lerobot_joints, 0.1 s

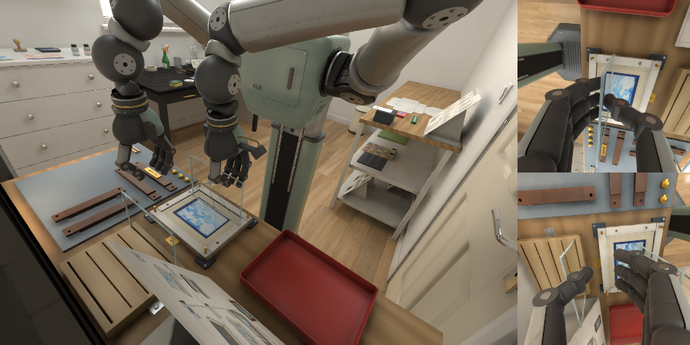R joints 122 9 -120 88 -69 36 -14, 539 -44 178, -8 -1 -100, -100 0 8, 27, tips 0 -23 145, 23 22 146, 0 22 146, -23 22 147. L joints 124 25 -116 114 -68 33 -3, 430 105 170, -17 0 -99, 99 1 -17, 0, tips 0 7 143, 23 -8 147, 0 -8 147, -23 -8 147. Torso joints 690. Base. Camera 763 404 498, -69 -46 -56, -60 79 11
{"right_j1.pos": 121.7, "right_j2.pos": 9.1, "right_j3.pos": -119.5, "right_j4.pos": 88.2, "right_j5.pos": -69.0, "right_j6.pos": 35.9, "right_j7.pos": -13.7, "right_grip.pos": 22, "right_thumb_x.pos": 0.0, "right_thumb_y.pos": -23.2, "right_thumb_z.pos": 145.1, "right_index_x.pos": 23.0, "right_index_y.pos": 21.7, "right_index_z.pos": 146.4, "right_middle_x.pos": 0.0, "right_middle_y.pos": 21.7, "right_middle_z.pos": 146.4, "right_ring_x.pos": -23.0, "right_ring_y.pos": 22.0, "right_ring_z.pos": 146.7, "left_j1.pos": 124.3, "left_j2.pos": 25.1, "left_j3.pos": -116.2, "left_j4.pos": 114.3, "left_j5.pos": -68.2, "left_j6.pos": 33.3, "left_j7.pos": -3.1, "left_grip.pos": 0, "left_thumb_x.pos": 0.0, "left_thumb_y.pos": 7.4, "left_thumb_z.pos": 143.0, "left_index_x.pos": 23.0, "left_index_y.pos": -8.2, "left_index_z.pos": 146.7, "left_middle_x.pos": 0.0, "left_middle_y.pos": -8.0, "left_middle_z.pos": 146.7, "left_ring_x.pos": -23.0, "left_ring_y.pos": -7.8, "left_ring_z.pos": 146.7, "t1.pos": 690.2, "forward.pos": 0.0, "left.pos": 0.0, "turn_left.pos": 0.0}

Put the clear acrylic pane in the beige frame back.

{"right_j1.pos": 120.4, "right_j2.pos": 4.2, "right_j3.pos": -120.9, "right_j4.pos": 80.5, "right_j5.pos": -69.1, "right_j6.pos": 38.1, "right_j7.pos": -16.2, "right_grip.pos": 22, "right_thumb_x.pos": 0.0, "right_thumb_y.pos": -23.7, "right_thumb_z.pos": 145.2, "right_index_x.pos": 23.0, "right_index_y.pos": 22.0, "right_index_z.pos": 146.5, "right_middle_x.pos": 0.0, "right_middle_y.pos": 22.0, "right_middle_z.pos": 146.5, "right_ring_x.pos": -23.0, "right_ring_y.pos": 21.7, "right_ring_z.pos": 146.8, "left_j1.pos": 127.3, "left_j2.pos": 33.1, "left_j3.pos": -117.8, "left_j4.pos": 120.3, "left_j5.pos": -69.4, "left_j6.pos": 28.7, "left_j7.pos": -6.3, "left_grip.pos": 0, "left_thumb_x.pos": 0.0, "left_thumb_y.pos": -2.2, "left_thumb_z.pos": 139.2, "left_index_x.pos": 23.0, "left_index_y.pos": 0.6, "left_index_z.pos": 142.8, "left_middle_x.pos": 0.0, "left_middle_y.pos": -0.4, "left_middle_z.pos": 143.5, "left_ring_x.pos": -23.0, "left_ring_y.pos": -0.4, "left_ring_z.pos": 143.5, "t1.pos": 691.0, "forward.pos": 0.1, "left.pos": -0.2, "turn_left.pos": 0.0}
